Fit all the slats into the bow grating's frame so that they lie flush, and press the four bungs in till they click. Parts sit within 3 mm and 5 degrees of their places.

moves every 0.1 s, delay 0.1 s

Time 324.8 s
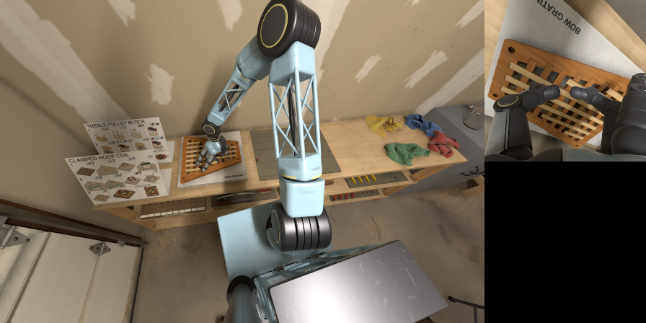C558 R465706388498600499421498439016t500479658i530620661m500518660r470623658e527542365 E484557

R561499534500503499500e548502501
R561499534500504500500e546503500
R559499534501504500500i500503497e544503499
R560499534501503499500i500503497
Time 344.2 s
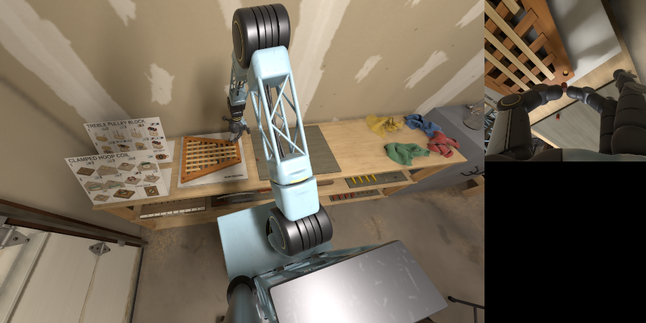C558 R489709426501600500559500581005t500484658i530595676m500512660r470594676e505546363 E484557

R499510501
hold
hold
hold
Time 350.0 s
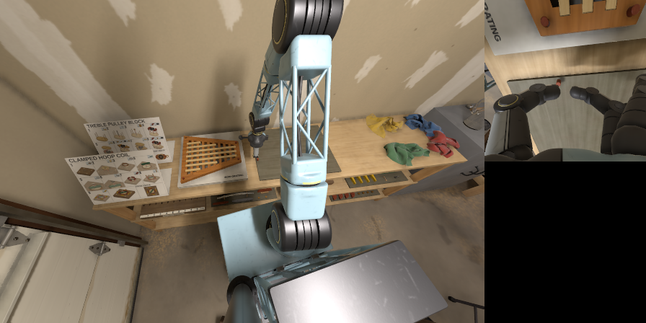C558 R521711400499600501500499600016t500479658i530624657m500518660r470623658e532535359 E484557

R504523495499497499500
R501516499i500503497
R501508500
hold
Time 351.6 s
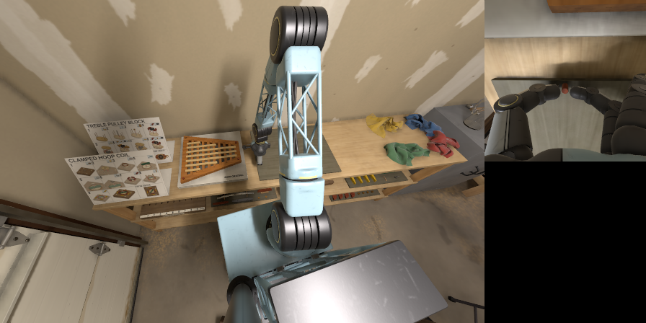C558 R524726397500600500494500600016t500479658i530622660m500518660r470624657e531545368 E484557

Rt500505500m500495500
hold
Rt500504500m500495500
Rt500504500m500495500
Rt500499500m500499500
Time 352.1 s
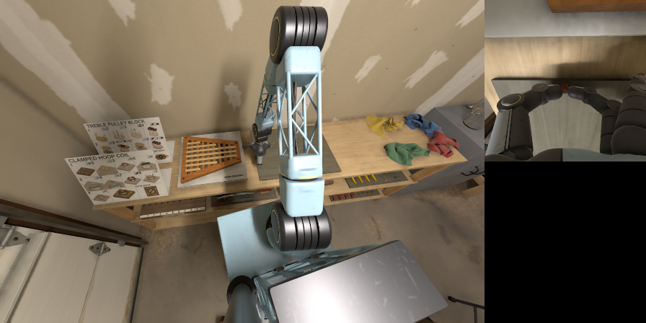C558 R524726397500600500494500600007t500484658i530621660m500514660r470624657e531545368 E484557

Rt500500499i500503497m500497498r500499501
Rt500501498i500499501m500496497r500495505
Rt500502498i500497503r500493506
Rt500503498i500495504m500496498r500492506
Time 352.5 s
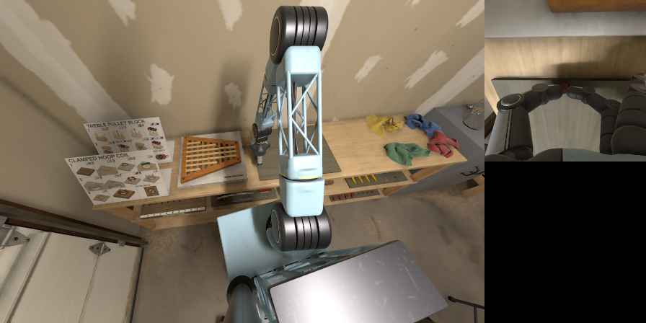C558 R524726397500600500494500600006t500483658i530620661m500512659r470623658e531545368 E484557

Rt500504498i500494505m500495498r500492506
Ri500493505r500492506
Ri500494504r500492505
R500499500i500495503r500492505
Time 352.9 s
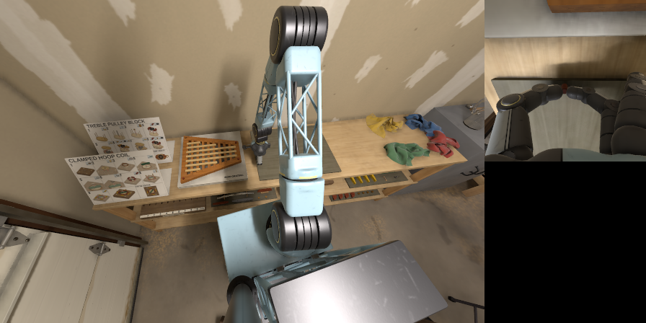C558 R524726397500600500494500600005t500484658i530614666m500512659r470614666e531545368 E484557

R500493500r500492505
R500484500i500502498r500492505
R500474500r500492505
R499467500
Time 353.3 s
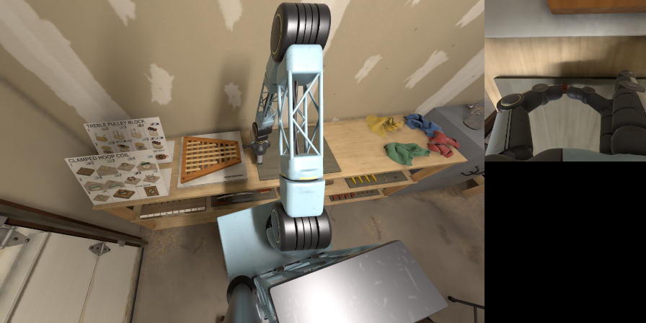C558 R524723397500600500494500600005t500484658i530603673m500512660r470604672e532543366 E484557

R494463502500497500500e511474474
R487464505500493500500e508477476
R470475513500484501500e498489488
R452487520500475501500e488501501
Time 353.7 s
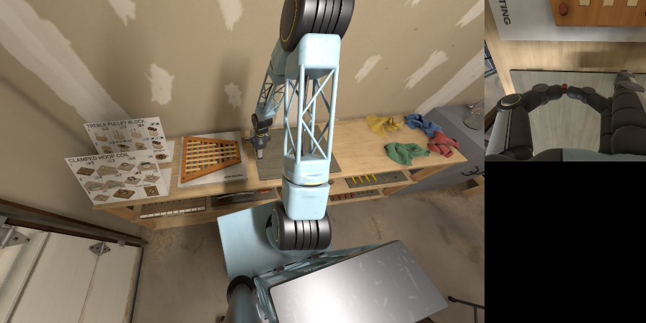C558 R522708398500600501490500599005t500484658i530602674m500512660r470599675e535532356 E484557

R440496524499470500500e483511510
R437498525500468500500e482515514
R437498525500467500500
R438498525500467501500
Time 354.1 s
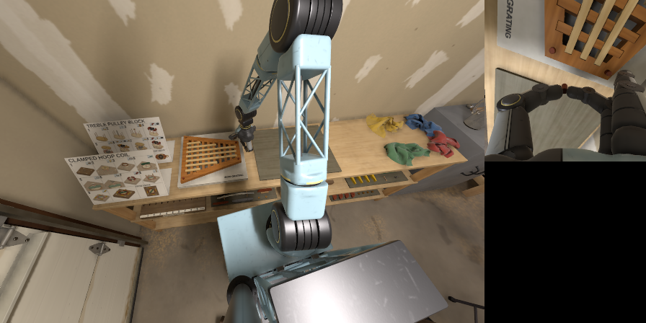C558 R500705407500600500452500587005t500484658i530602674m500512660r470599675e529535359 E484557

R437498525500467501500
R438498525501467501500
R437498525501468501500
R437498525501469501500
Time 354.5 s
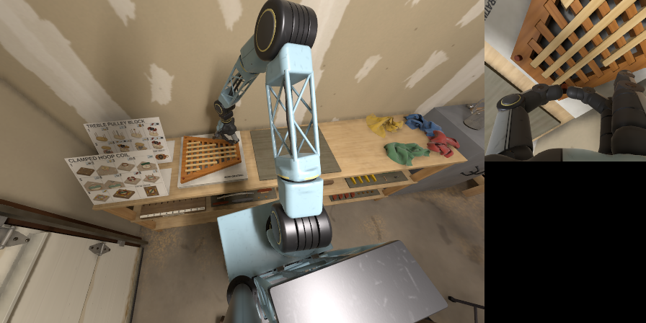C558 R473704418500600500416500555005t500484658i530602674m500512660r470599675e522544366 E484557

R438499524500471501500
R440500522500474501500
R447502518501479501500
R453503515501484501500
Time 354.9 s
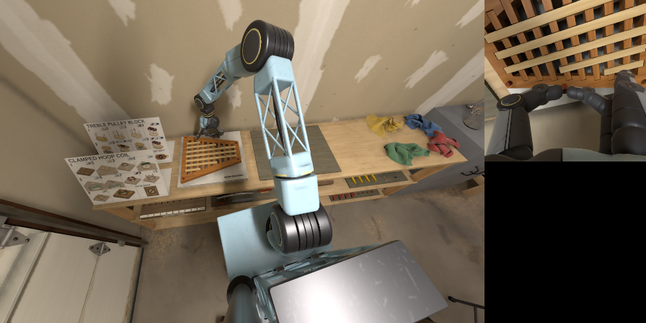C558 R448703428500600499401500515005t500484658i530602674m500512660r470599675e513557374 E484557

R458504512501489501500e480525509
R460505511501492500500e479525508
R461506509501495500500
R462506507
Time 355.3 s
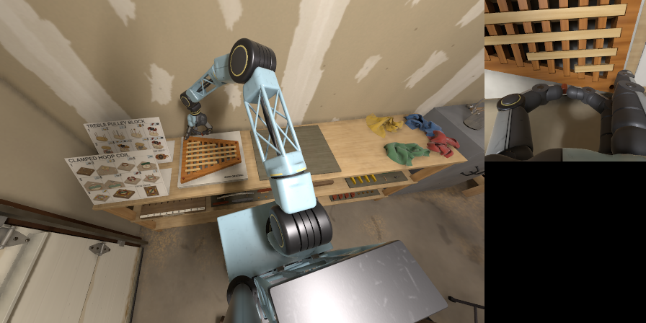C558 R429705434500600499400500496005t500484658i530602674m500512660r470599675e504568379 E484557

R464507506
R467507506
R468508506
R469508505
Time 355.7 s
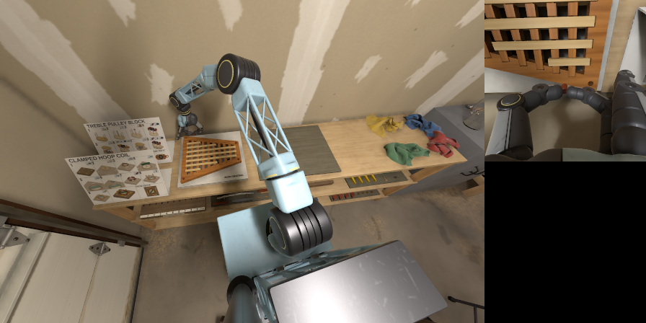C558 R414708437500600499400500495005t500484658i530602674m500512660r470599675e493578380 E484557

R474509502
R479509501
R485507500
R490506500
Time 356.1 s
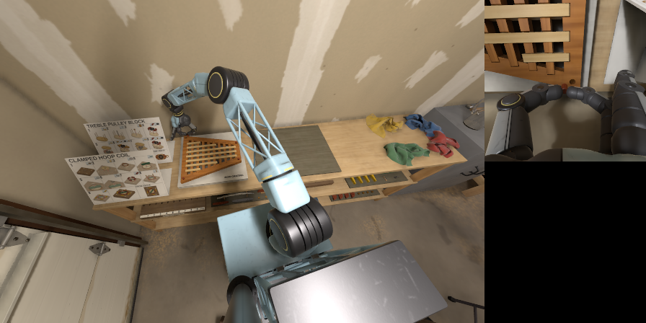C558 R403712439500600500400500495005t500484658i530602674m500512660r470599675e484587379 E484557

R494503499500499501500
hold
hold
hold
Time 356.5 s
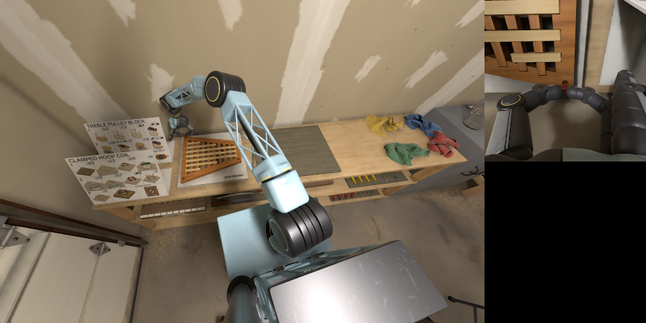C558 R400713439500600500400500494005t500484658i530602674m500512660r470599675e482590379 E484557

hold
R500502499500500501500t500505497m500493496
R500503498t500506497m500492496
R501504499500500501500i500506496m500491496r500499500
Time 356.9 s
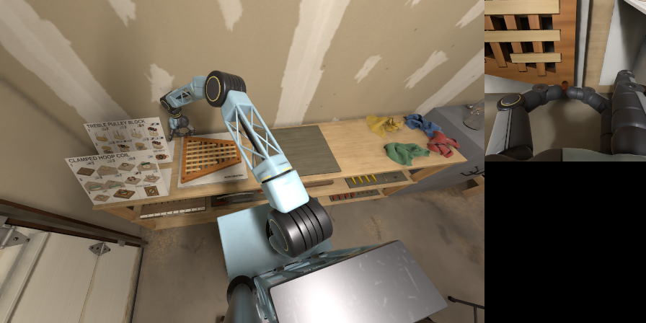C558 R400714439499600500400499494005t500484658i530602674m500512660r470599675e483590379 E484557

R500503499
R500503500
R500503499r500498501
R500504500
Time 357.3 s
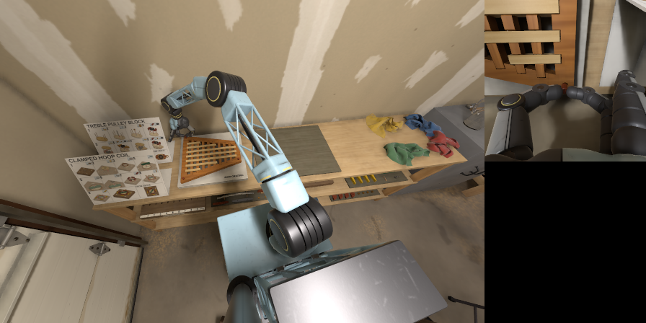C558 R400715438498600500400498494005t500484658i530603674m500512660r470597675e483590380 E484557

R500504500
R499504500
R499505499
R500505499
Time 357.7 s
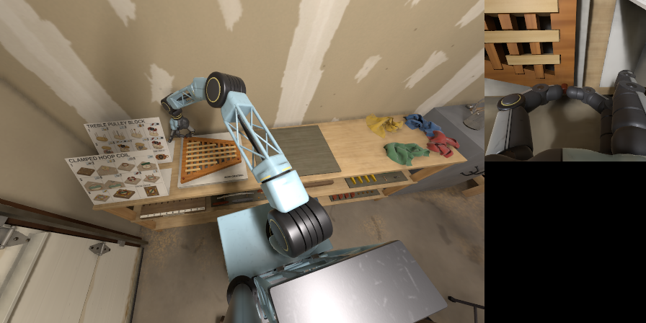C558 R399716438498600500400498494005t500484658i530603673m500512660r470596676e482591380 E484557

R500506499
hold
hold
hold
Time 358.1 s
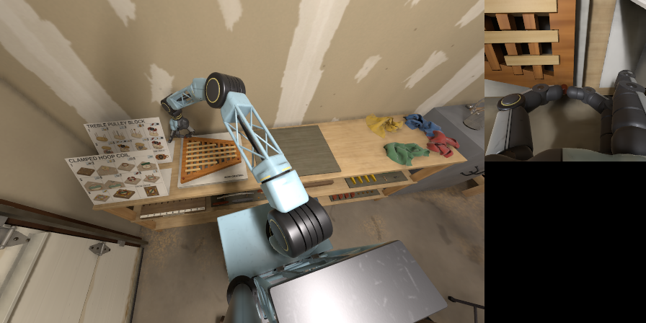C558 R399716438498600500400498494005t500484657i530603673m500513660r470596676e482591380 E484557

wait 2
R502504500t500510495i500507495m500484491r500503498
Rt500515491m500476484
R502506500t500516490i500506496m500474482r500501499
R502508500r500499500
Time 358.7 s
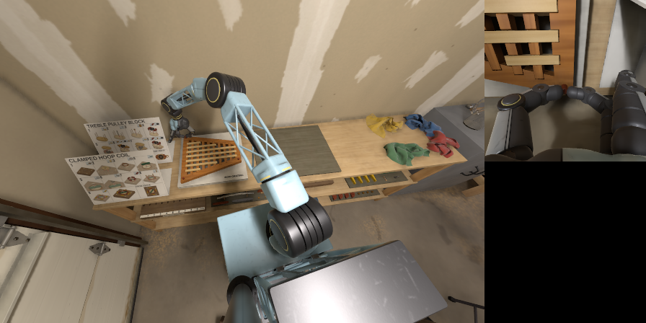C558 R399716438498600500400498494005t500484657i530603673m500513660r470598675e482591380 E484557

R501510500i500505497r500498501
R501511500r500498501
R501513499
R501514499
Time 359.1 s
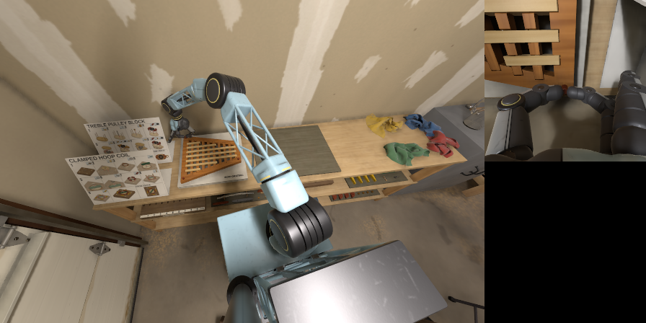C558 R399717439498600500400498494005t500484657i530607671m500513659r470596676e482592380 E484557

hold
hold
R501510499
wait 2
R501508499t500509496m500485493
R501505499t500501500m500499500
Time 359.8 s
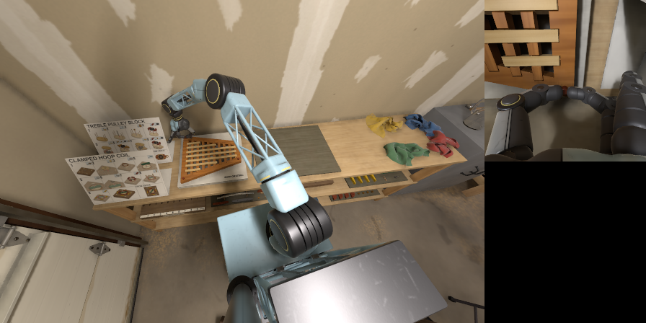C558 R399718439498600500400498494005t500484657i530608670m500513659r470595676e482592380 E484557

R501501499t500499500m500500501
R501497499m500501500
R501490499t500498500m500501500
R502483500t500498500i500501499m500502500r500502499
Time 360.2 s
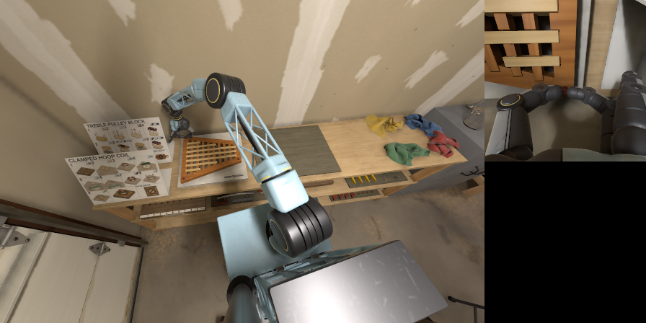C558 R400717438498600500400498494007t500483657i530608670m500513659r470595676e483591379 E484557

R508478499t500496500i500508494m500505500r500515492
R517477498t500497501i500507495m500504501r500520489e518478501
R531477497i500514489m500503501r500520488
R545480495m500502501r500516489
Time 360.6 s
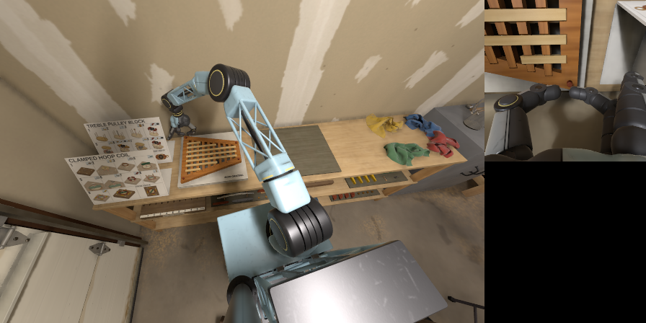C558 R404709437498600500400498494014t500480657i530612667m500517660r470611668e486584379 E484557

R551480492t500496500i500509493m500505500r500510492
R552480489t500492500i500509492m500508500r500506494
R551480487t500489501i500505496m500510500r500504496
R551480486t500487502i500504497m500511500
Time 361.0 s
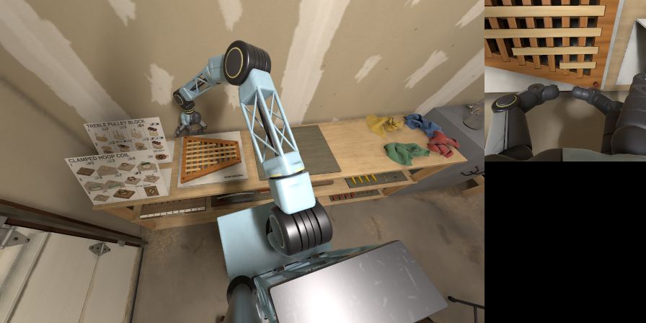C558 R425700433498600500400498494024t500476658i530622659m500523660r470621660e501568378 E484557

R550479485m500509500r500503497
R549479484499500499500t500494500
R549479483e535469484
R549479483t500499499r500503497e535470483
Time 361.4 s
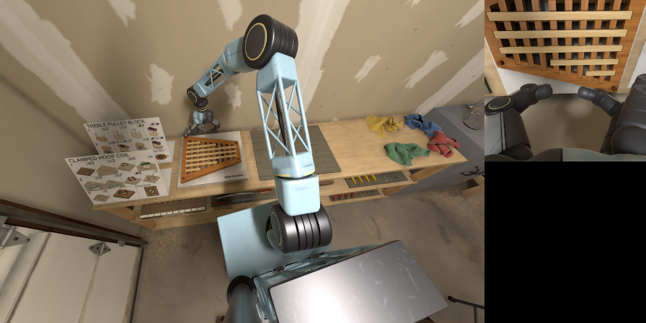C558 R446692427498600500400498494044t500466659i530624658m500533660r470619662e516552372 E484557

R549479483r500503497e534471480
R549479484499500499500r500503497e532472478
R549479483r500503497e531473476
R548479484500500499500r500503497e530474475
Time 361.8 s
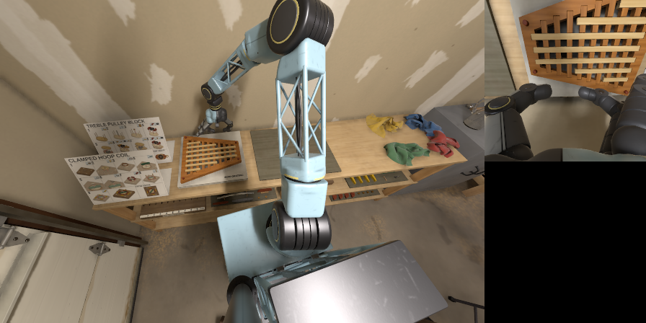C558 R466683419499600500400499494045t500465658i530624658m500533660r470617663e531539363 E484557

R544481485
R537484487r500505496
R527489492499500499500r500506495
R517493495
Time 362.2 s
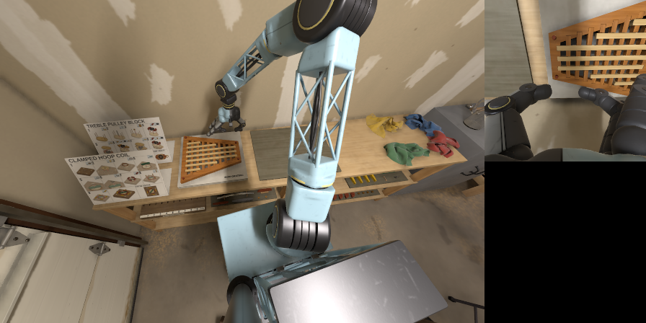C558 R483676413499600501400499494045t500465658i530624658m500533660r470617664e542529352 E484557

R507497498r500505496
Rr500505496
Rr500505496
Rr500503497
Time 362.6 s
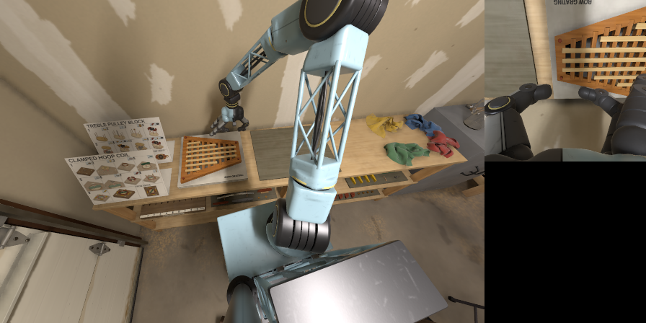C558 R486675412499600500400499494045t500465658i530624658m500533660r470622659e544527350 E484557

hold
hold
hold
hold
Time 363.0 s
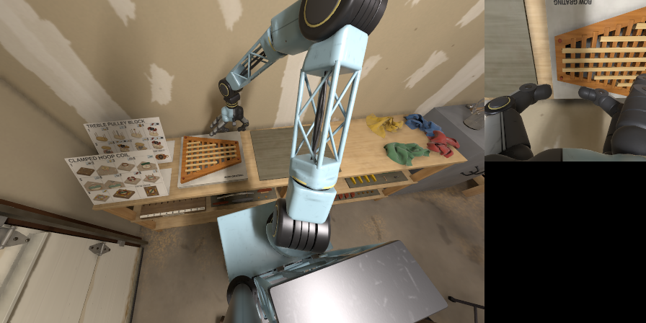C558 R486675412500600500400500494045t500465658i530624658m500533660r470624657e544527350 E484557

hold
hold
hold
hold
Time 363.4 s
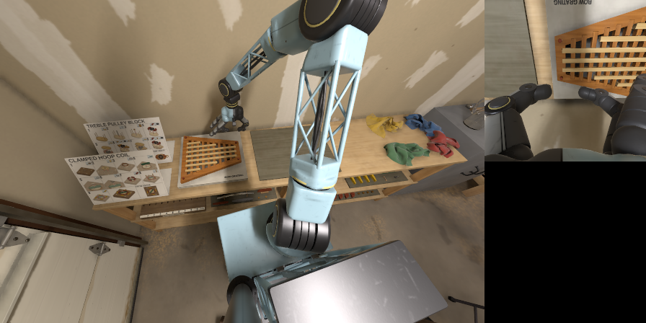C558 R486675412500600500400500494045t500465658i530624658m500533660r470624657e544527350 E484557

hold
hold
hold
hold
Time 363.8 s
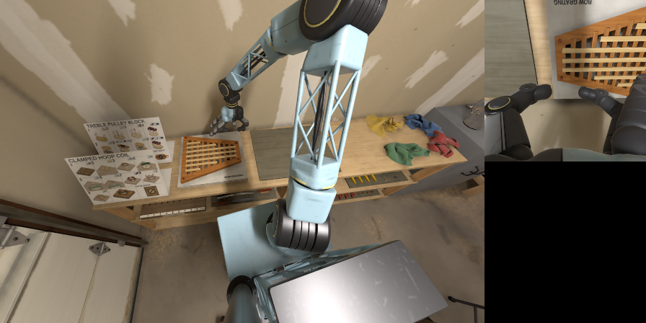C558 R486675412500600500400500494045t500465658i530624658m500533660r470624657e544527350 E484557

done
